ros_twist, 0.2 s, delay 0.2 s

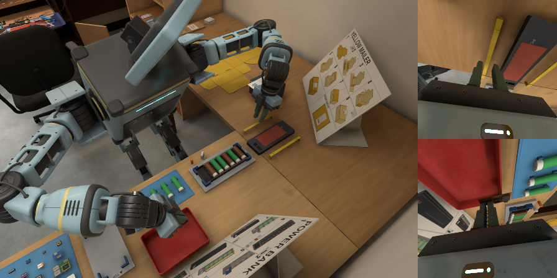R 543 -169 68, 4 50 -86, -100 9 0, 4. L 395 323 53, -3 -25 -97, 100 -9 -1, 22. Base. Camera 852 -282 802, -51 39 -77, 64 77 -4

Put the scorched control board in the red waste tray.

right_twist: {linear: {x: 0.067, y: -0.146, z: -0.076}, angular: {x: 0.00, y: 0.00, z: 0.00}}
right_gripper: {position: 0.009}
left_twist: {linear: {x: 0.000, y: 0.000, z: 0.000}, angular: {x: 0.00, y: 0.00, z: 0.00}}
left_gripper: {position: 0.022}
cmd_vel: {linear: {x: 0.000, y: 0.000}, angular: {z: 0.00}}
